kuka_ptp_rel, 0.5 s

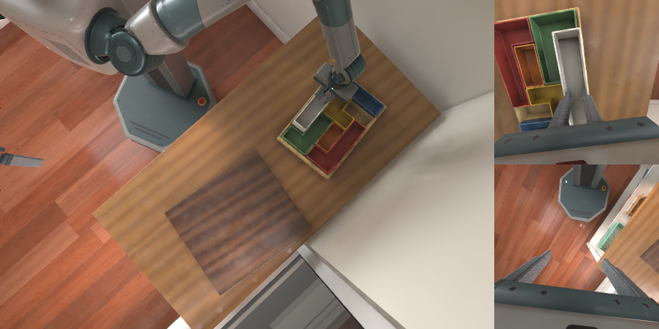R joints 95 18 -74 119 -77 103 -77, 442 -13 295, 0 0 -100, 0 100 0, 128. L joints 53 142 -119 98 -55 39 -85, -136 751 93, 0 0 -100, -28 -96 0, 27. Torso joints 688. Base. Camera 282 621 1128, -8 -2 -100, -40 92 1

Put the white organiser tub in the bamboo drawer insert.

L: PTP_REL {A1 1.06, A2 -0.92, A3 -1.00, A4 -0.85, A5 0.03, A6 0.01, A7 -0.20}
L: GRIP(30.1)
